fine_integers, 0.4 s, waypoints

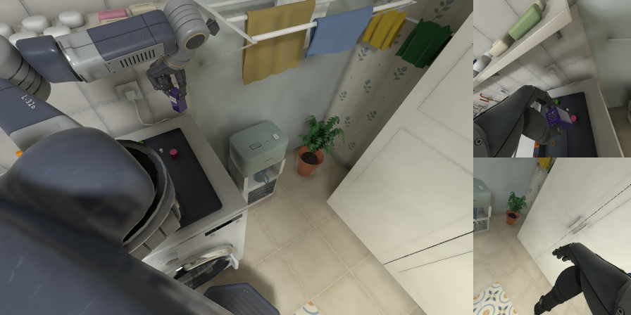R 344 -341 255, 0 0 -100, 100 0 0, 96, tips 15 -12 123, 21 106 124, 4 106 125, -13 107 122, -28 104 102. L 378 507 319, 0 1 -100, 4 -100 -1, 26, tips 15 -25 124, 23 -66 125, 7 -66 125, -10 -43 56, -22 -42 51. Base. Head 39 52. Camera 90 48 677, 48 39 -79, 63 -78 0
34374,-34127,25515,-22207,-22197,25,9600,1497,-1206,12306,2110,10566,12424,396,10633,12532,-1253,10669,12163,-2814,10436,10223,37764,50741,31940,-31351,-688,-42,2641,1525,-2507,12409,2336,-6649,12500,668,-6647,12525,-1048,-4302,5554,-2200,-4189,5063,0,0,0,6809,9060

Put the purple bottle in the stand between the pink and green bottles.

34391,-34117,25527,-22195,-22186,14,9600,1492,-1200,12307,2113,10562,12425,393,10631,12533,-1256,10666,12164,-2816,10434,10224,37329,49991,33887,-31362,270,-29,1147,1738,-4936,11673,2162,-5460,12197,560,-5437,12009,-1072,-4336,5533,-2157,-4184,5060,8,-1,0,6806,9060
